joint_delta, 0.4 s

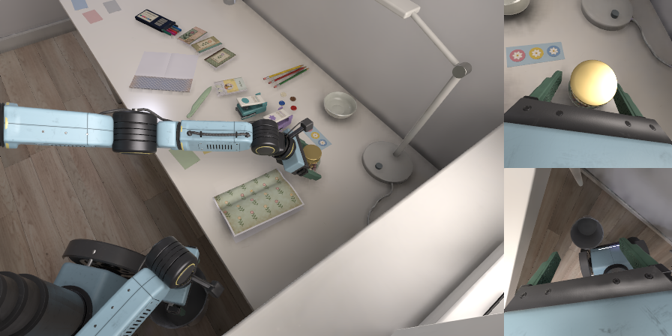R joints 59 -14 -68 54 -131 94 -118, 449 120 -9, 0 0 -100, 0 -100 0, 110. L joints 57 27 -21 33 22 -44 14, 707 505 35, 67 26 -70, 36 -93 -1, 92. Torso joints 188. Camera 597 0 758, -6 53 -85, 98 18 4

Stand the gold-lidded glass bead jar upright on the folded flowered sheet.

L499500499502498499502460
